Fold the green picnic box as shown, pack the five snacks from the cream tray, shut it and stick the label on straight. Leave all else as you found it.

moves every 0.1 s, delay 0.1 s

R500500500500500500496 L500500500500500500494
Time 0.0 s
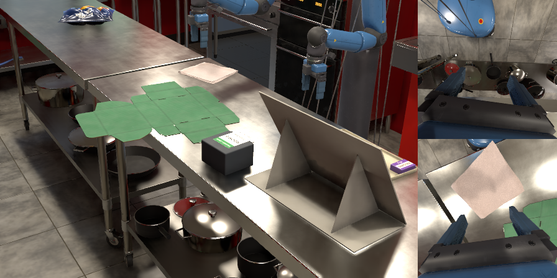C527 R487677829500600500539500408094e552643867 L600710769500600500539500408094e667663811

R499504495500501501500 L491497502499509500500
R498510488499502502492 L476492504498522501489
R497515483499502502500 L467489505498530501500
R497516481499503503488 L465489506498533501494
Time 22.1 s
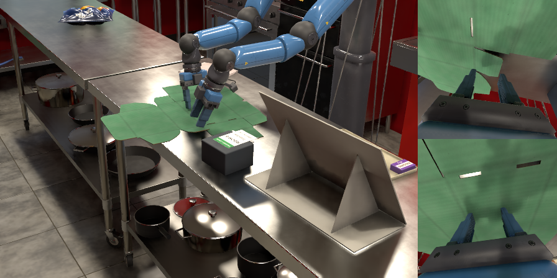C527 R486708733511597476590500545059e536643801 L487700678460592507534521408050e577636716

L496507518519499512500
L491487523517500510500
L488477530513504507500
L485478534503513507500
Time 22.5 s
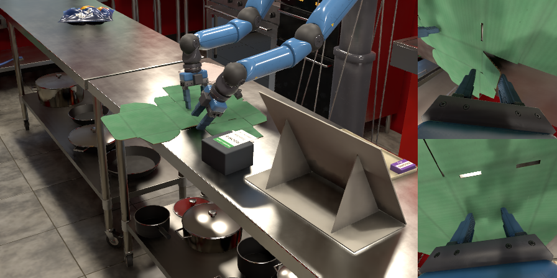C527 R486708733511597478590500545059e536643801 L486698683447580527528547416050e581636712

L486487537495521507500
L485500537496517504500
L484512534499508499500
L485524528500503496500
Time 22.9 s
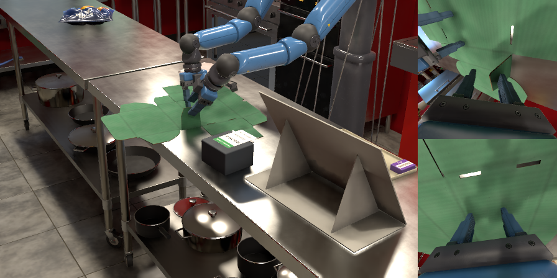C527 R486708733511597477590500545059e536643801 L481694700448577537505545411050e579638717

L487530521500502495500
L492521510501501496500
L496508502
hold
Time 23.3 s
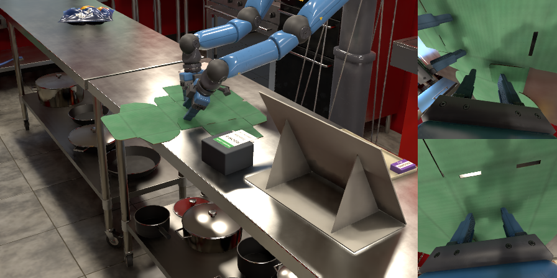C527 R486708733511597477590500545059e536643801 L477703707454580538505545411050e572631718

L498504499500500500500
hold
hold
R503517501 L500490492497499500500
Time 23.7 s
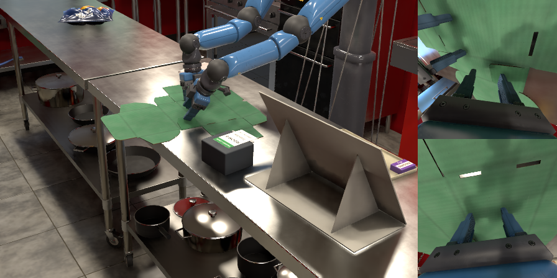C527 R486708733511597477590500545059e536643801 L477703707453580538505545411050e572631718

R503516501 L503476485494498500500
R503515501 L505470481493498500500
R503507501 L506470478491498498500
R503490501 L508472472487499496500
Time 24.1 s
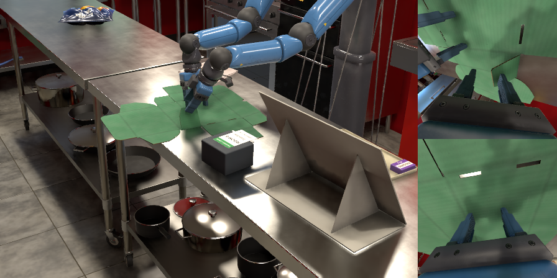C527 R486708733511597477590500545060e536643801 L479692702453583529507536407050e577638720

R502470501 L510476479485507495503
R500451500 L512483502487522497500
R503453511499500501500 L512489522490534499505
R506466530497500504500 L513494531490540500500
